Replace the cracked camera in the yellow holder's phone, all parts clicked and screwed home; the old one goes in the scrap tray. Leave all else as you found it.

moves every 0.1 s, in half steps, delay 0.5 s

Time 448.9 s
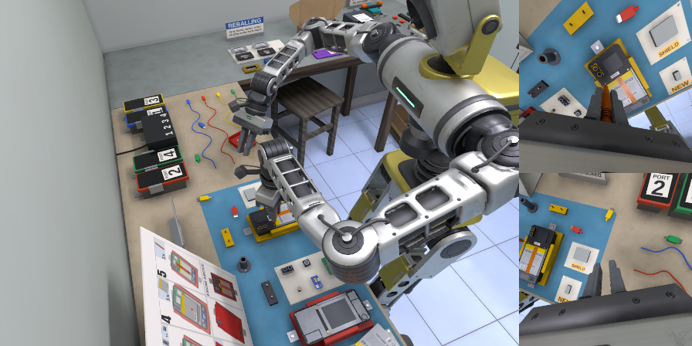C545 R479681449468587461423500563014e539623528 L502686394500600499555501583014e532628329

L500506500502608501500
L500506500501608498500
L500506500498610499500
L500506500500610500500
L500506500500608500500
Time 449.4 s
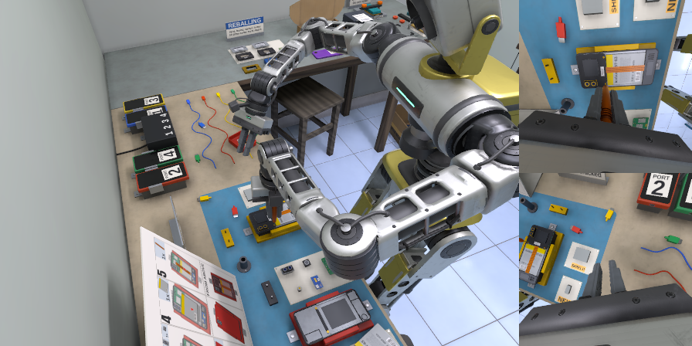C545 R479681449468587461423500563014e539623528 L502686394500600499600500497014e531623329

L500506500501608498500
L500506500500610500500
L500506500500610500500
L500506500500602500500
L500506500501564498500
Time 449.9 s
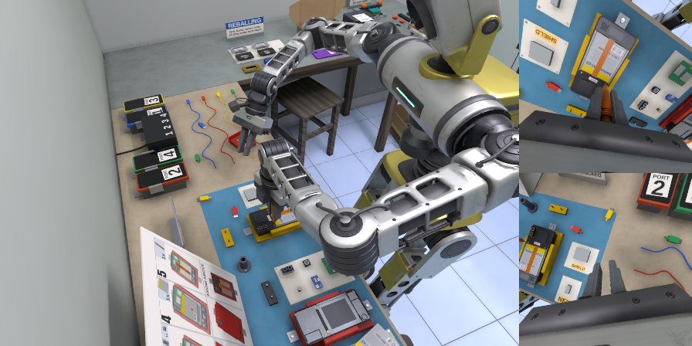C545 R479681449468587461423500563014e539623528 L502686394500600500551500414014e530620329

L500506500500524500500
L500506500500506500500
hold
hold
hold
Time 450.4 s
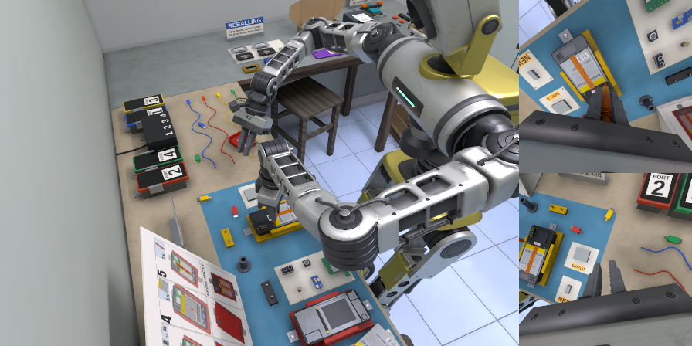C545 R479681449468587461423500563014e539623528 L502686394500600500460500408014e529617329

L500504500
L500494500
L499484502500500500500
L494482511500488500500
L492490523500474500500
L490496528500468500500
L490498528500468500500
L489498526502468501500
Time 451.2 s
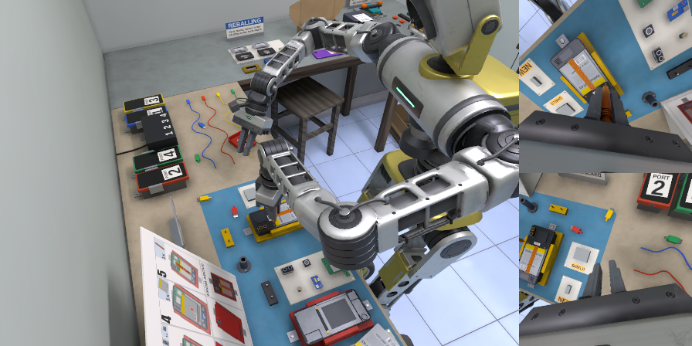C545 R479681449468587461423500563014e539623528 L502686394500600500455500410014e529616329

L489500526502468501500
L488500528500468500500
L490500528500470500500
L493508519500478500500
L495514509500482500500
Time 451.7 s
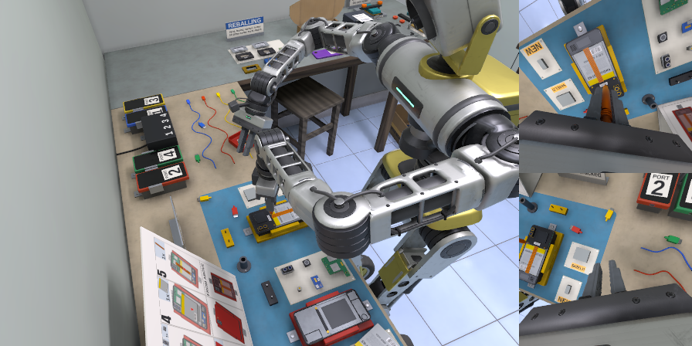C545 R479681449468587461423500563014e539623528 L500683400500600500477500403014e527616334

L498512504500452500500
L500506500500416500500
L500502500500400500500
L500500500500398500500
L500500500500398500500
